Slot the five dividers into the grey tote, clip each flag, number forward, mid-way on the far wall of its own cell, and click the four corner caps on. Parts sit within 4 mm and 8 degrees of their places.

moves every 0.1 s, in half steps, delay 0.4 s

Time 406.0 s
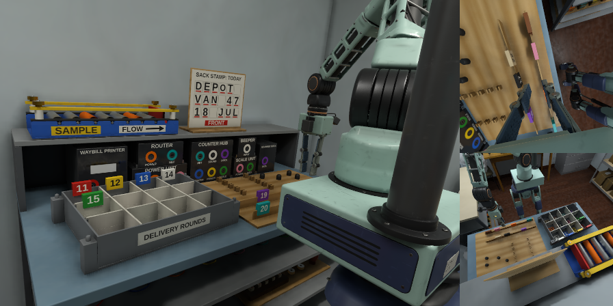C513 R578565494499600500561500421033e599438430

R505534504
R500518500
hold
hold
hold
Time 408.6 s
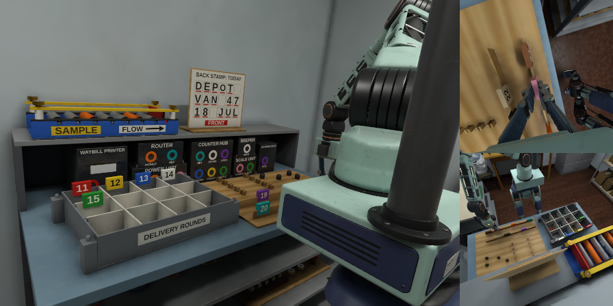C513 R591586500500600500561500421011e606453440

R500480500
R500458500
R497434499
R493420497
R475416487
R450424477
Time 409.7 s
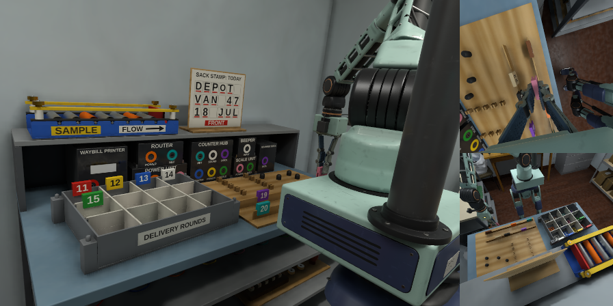C513 R583562497500600501561501421011e599437429

R400500459
R401500461498498501500
R400500459
R400500459499498503500
R401500461
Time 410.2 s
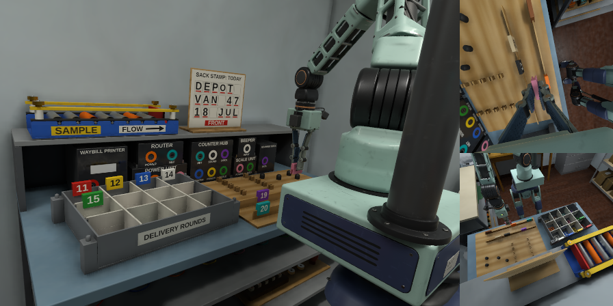C513 R556561486501600500562500422011e586432428

R401500461
R401500461500498500500
R401500461
R400500459
R401500461499498503500
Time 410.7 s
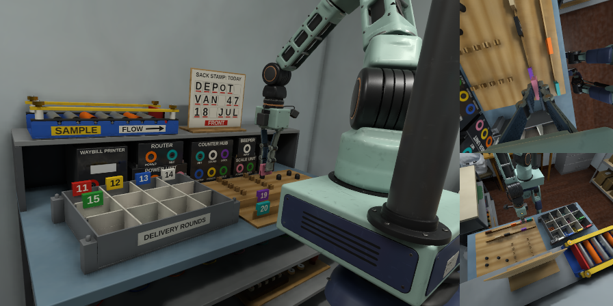C513 R529561475500600500563500423011e572430429

R400500459
R401500461498498501500
R401500461
R400500459501498502500
R402500458501498502500e443522503
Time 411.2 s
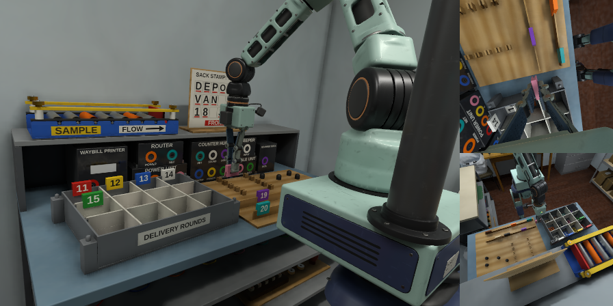C513 R501561463500600500565500424011e556432431

R403498460
R403500462498498501500
R400500459
R400500459501498502500
R403500460
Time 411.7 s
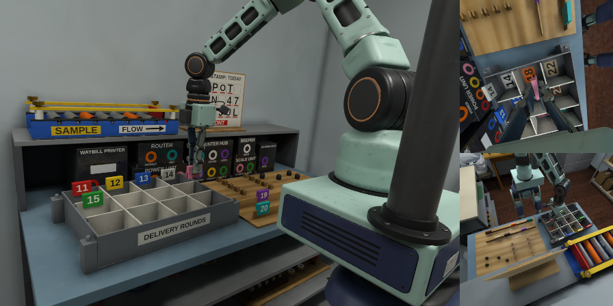C513 R473561452500600499566499424011e539438432

R407502462501498502500
R423516468
R446532478
R472538489
R492534498
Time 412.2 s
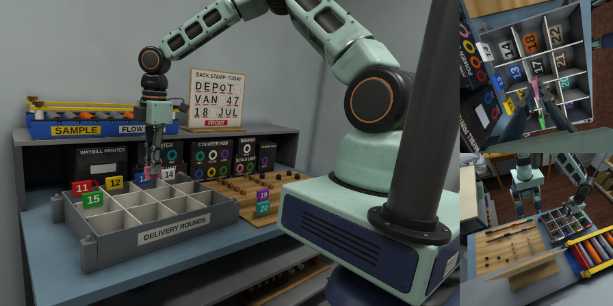C513 R446561441501600499567499425011e520448429

R500520500
hold
hold
hold
hold
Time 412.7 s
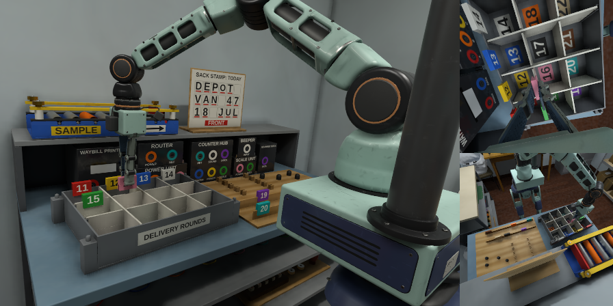C513 R436569437500600499567499426011e512455429

R500502500
R500506500500498500500
R500510500
R500514500
R502518499
R500520500
R500522500
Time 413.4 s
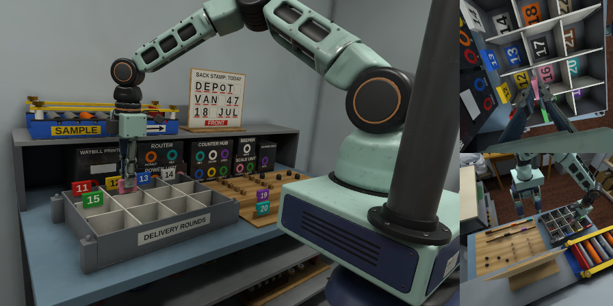C513 R436571437500600499568500426011e512456429

R500528500
R500532500
R500530500
R500528500
hold
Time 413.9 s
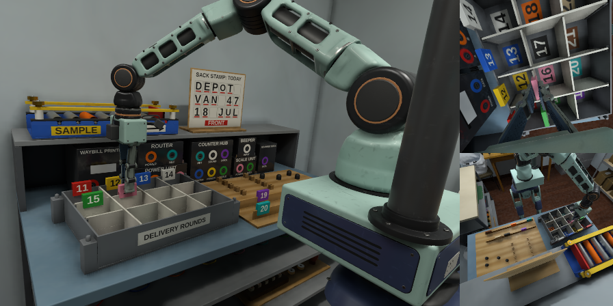C513 R436574437500600500568500426011e511458430

hold
R500514500
R500504500500500500516
R502500499
hold
hold
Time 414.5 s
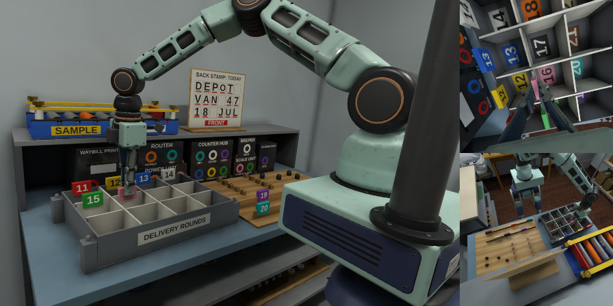C513 R436575437500600500568500426011e510458430

hold
hold
R500480500e510494505
R504458502e519482504
R527450516e533466503
R550458527
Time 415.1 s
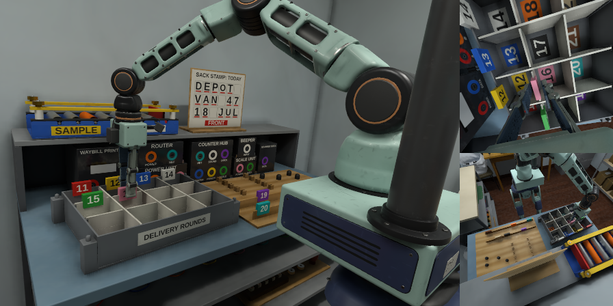C513 R436575437500600500568500426027e511458429

R575474540498502501500
R589492547
R596500550499502498500
R597502552
R597500552501502497500
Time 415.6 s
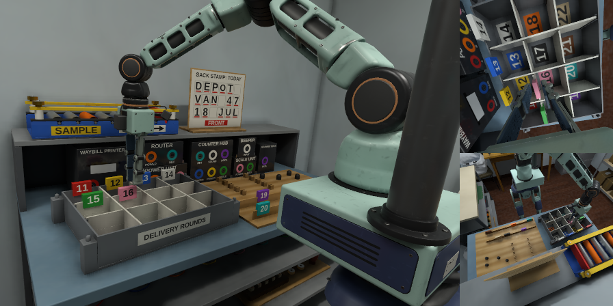C513 R444565441499600500568501426027e522448431

R597500552499504498503
R594500551499502498503
R595502553500502500503
R595502549e563488510
R596500550501502497500e562490508
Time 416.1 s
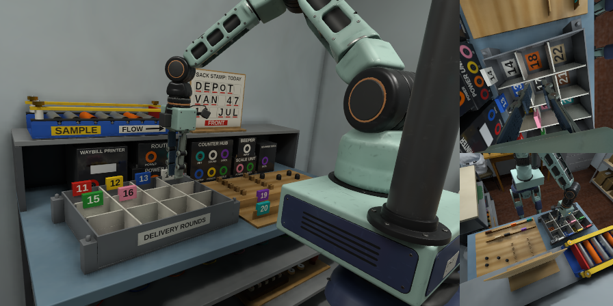C513 R470565455499600500566500425027e540440435

R597500552501502497500
R594500551
R596500550500502500500
R594500551500504500500
R596500550
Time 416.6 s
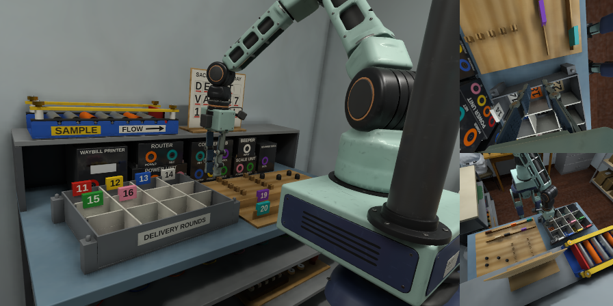C513 R497565469499600500564500424030e557437436

R593502550501502497500
R594502551
R594500551
R596500550500502500500
R596500550e554518506
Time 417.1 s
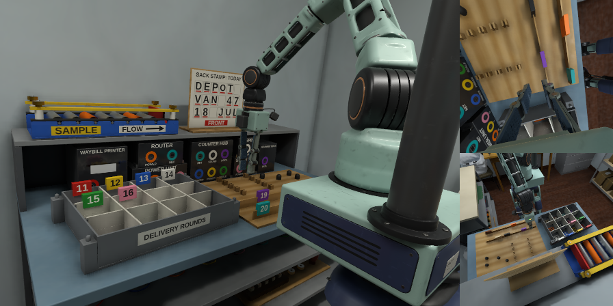C513 R524565483499600500563500422030e573437437

R594506551502502499500e551522510
R589516547502504499500
R569536537
R547552525
R520548513
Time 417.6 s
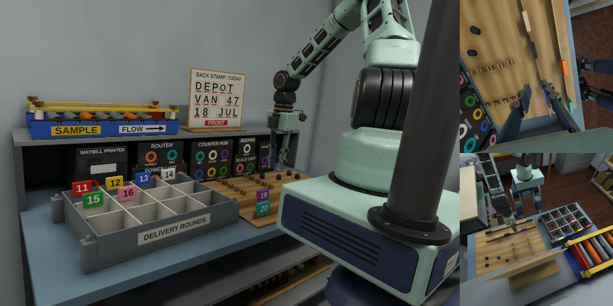C513 R550565497499600500562500421030e587441438

R508536505
R500518500
hold
hold
R500500500
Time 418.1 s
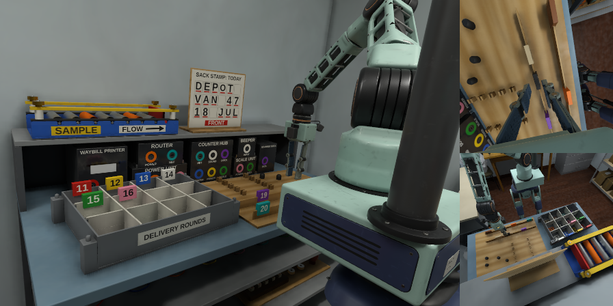C513 R564577505499600500560500420030e592449444

hold
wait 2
R501512497
R501524497
R500528500500498500500
R500526500500498500497
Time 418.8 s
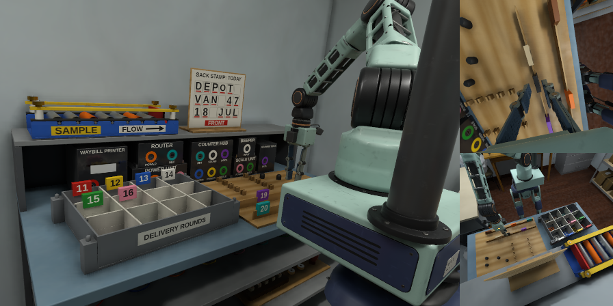C513 R564577505500600500561500420030e592449444

R500524500
R500520500
R501512502
hold
R500500500
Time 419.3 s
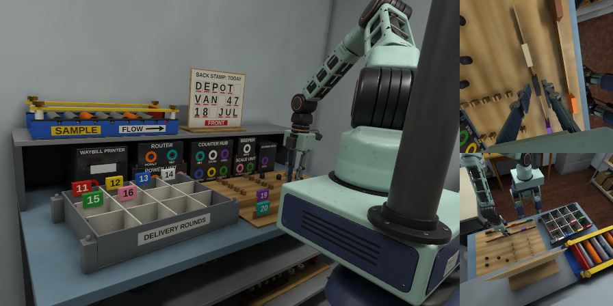C513 R564584504500600500561500421027e592453447

hold
R500500500500500500473
R500500500
hold
hold
hold
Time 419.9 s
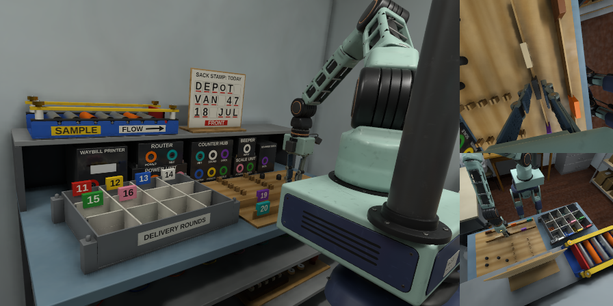C513 R564586504500600500561500421027e592454447

hold
hold
hold
R500480500
R500456500
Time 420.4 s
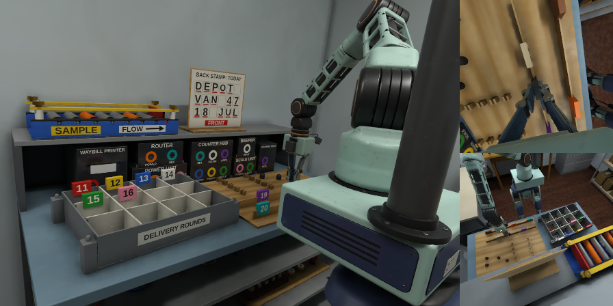C513 R564586504500600500561500421011e592454447

R499432498
R494416494
R471416485
R446426475
R423456464497498499500
R408484459
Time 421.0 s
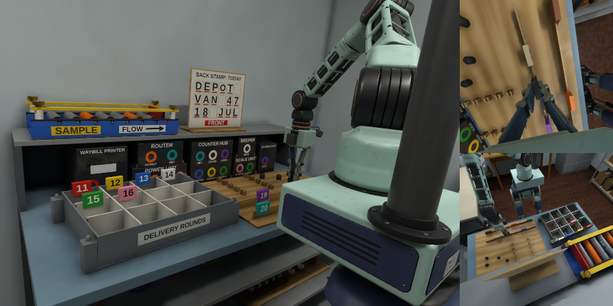C513 R564572504500600501561501421011e592446441

R403498455500498500500e458488498
R401500452500498500500
R402500454
R401500456498498501500
R400500455498496501500
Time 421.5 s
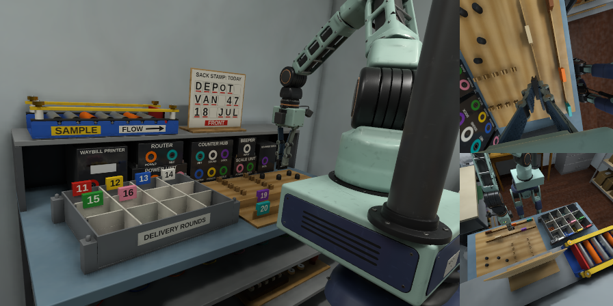C513 R545561496500600500562500422011e582437436

R402500454
R403500453501498502500
R402500454
R402500454498498501500
R400500455498496501500
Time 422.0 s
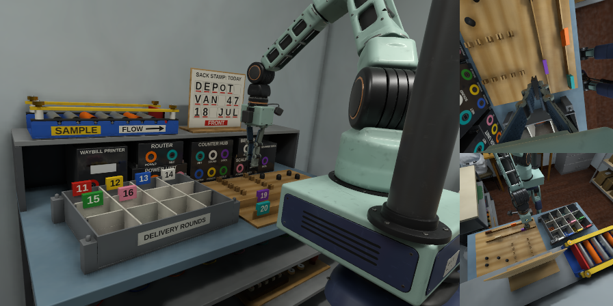C513 R518561483501600499564499423011e567436436

R403500455
R402500454
R402500454501498502500e443522501
R402498454
R402498454498498501500
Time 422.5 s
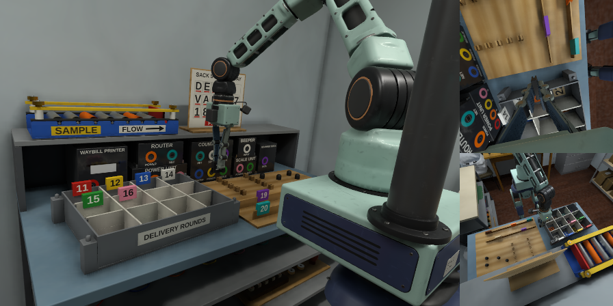C513 R490561470500600499566499425011e550438436

R403502455
R420518463501498502500
R442532473501498502500
R473536487
R492534498
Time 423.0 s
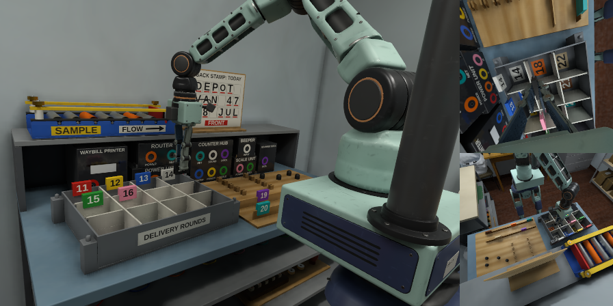C513 R463561457500600499567499426011e533445436

R500520500
hold
hold
hold
hold
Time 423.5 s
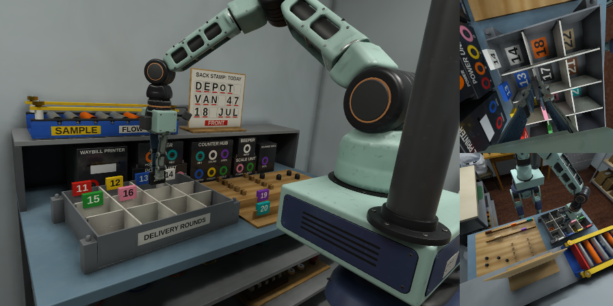C513 R453569452500600499567499426011e525451436

R500504500
R500508500
R500512500
R502514499
R502516499
R500518500
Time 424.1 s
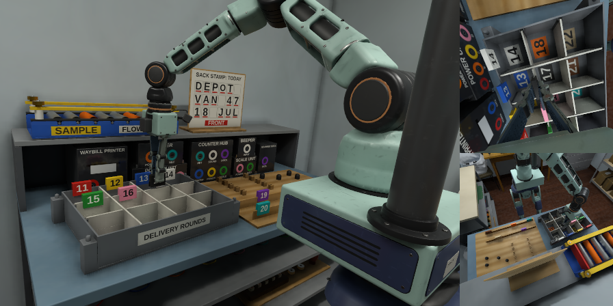C513 R453570452500600499567499426011e525451436

R500522500
R500526500
R500530500
R500528500499500498500
R500528500
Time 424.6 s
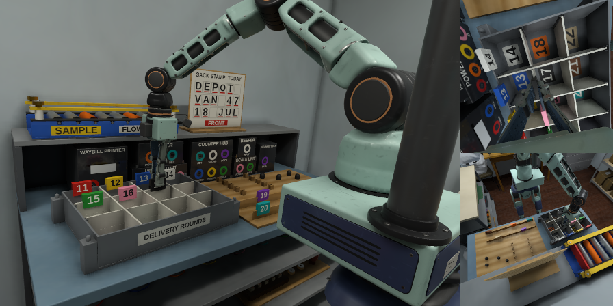C513 R453573452500600499567500426011e523453437

hold
hold
R500514500
R500504500499500498516
R500502500
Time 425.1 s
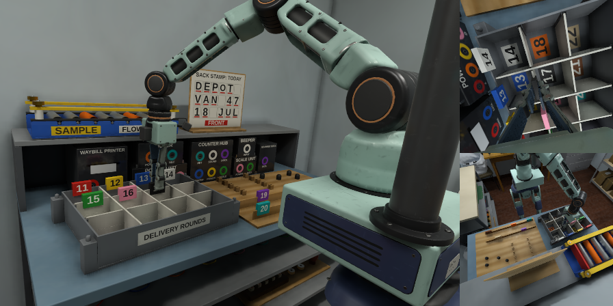C513 R453575452500600499568500426011e523455437

hold
R501498502
hold
hold
hold
R500482500
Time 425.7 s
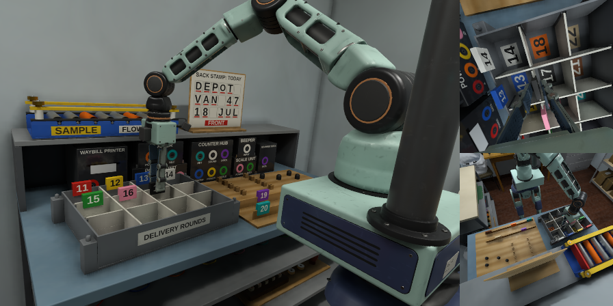C513 R453576452501600499568499426027e523454437

R504462500
R524452504
R547454510
R573472518500502500500
R592490522
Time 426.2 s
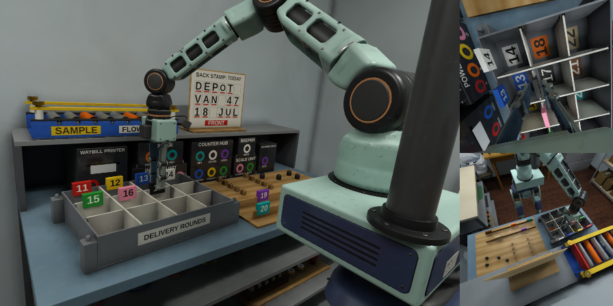C513 R453571452500600499567499426027e524452436

R599500522500502500500e570468505
R598500523500502500503
R600500524499502498500
R602502523499504498500
R600502524
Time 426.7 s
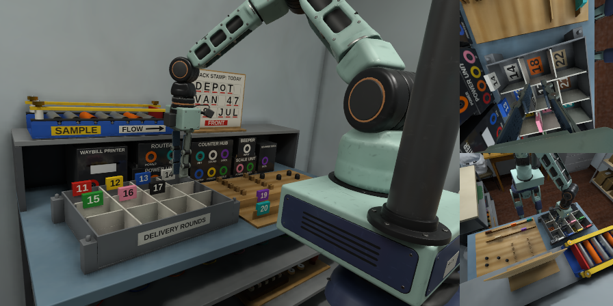C513 R473565457500600500567500425027e540441435

R599500525
R600500524499502498500
R599500522499504498500
R600500524
R598500523502502499500
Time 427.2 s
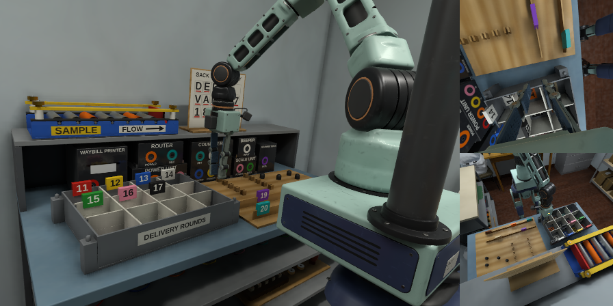C513 R501565463499600500565500424030e558434433

R600500524502502499500
R600500524
R600500524499502498500
R598502523499504498503
R597510521e553506494
